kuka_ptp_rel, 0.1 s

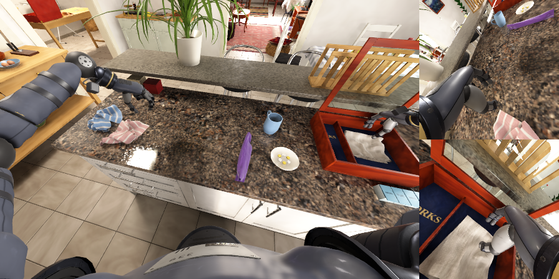R joints 87 75 -110 33 131 -44 -36, 478 -788 70, 0 0 -100, 94 -34 0, 53, tips 15 13 124, 24 81 126, 6 80 125, -10 41 65, -22 39 60. L joints 81 44 -71 70 108 -73 -50, 626 230 160, 1 -2 -100, -32 95 -2, 44, tips 15 -17 124, 23 -76 125, 6 -77 125, -10 -40 66, -22 -39 59. Torso joints 752. Base. Head -6 52. Camera 125 -8 547, 62 -6 -78, -10 -100 0

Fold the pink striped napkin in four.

R: PTP_REL {A1 3.01, A2 1.14, A3 -1.11, A4 2.24, A5 -2.84, A6 -0.33, A7 2.03}
R: GRIP(52.2)
L: PTP_REL {A1 -0.08, A2 0.01, A3 -0.01, A4 0.04, A5 -0.02, A6 0.08, A7 -0.02}
L: GRIP(44.4)
SET_torso({t1 0.8})
